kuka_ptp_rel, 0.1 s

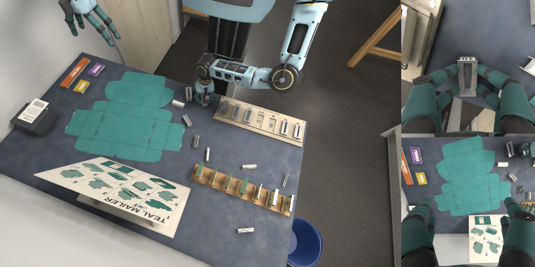R joints 92 93 -79 132 99 -100 -50, 333 -341 410, 0 0 -100, 0 100 0, 112, tips 19 -66 131, 19 66 131, -19 66 131, -19 -66 131. L joints 35 13 -106 98 -150 77 37, 179 -19 29, 0 0 -100, 44 -90 0, 24, tips 19 19 130, 19 -21 131, -19 -20 131, -19 20 130. Torso joints 882. Base. Camera 736 155 830, -41 -14 -90, -35 94 2

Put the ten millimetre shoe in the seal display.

R: PTP_REL {A1 0.01, A2 -0.04, A3 0.01, A4 0.02, A5 0.01, A6 -0.02, A7 0.06}
L: PTP_REL {A1 0.92, A2 2.13, A3 0.00, A4 3.19, A5 0.34, A6 0.88, A7 -0.20}
L: GRIP(8.9)
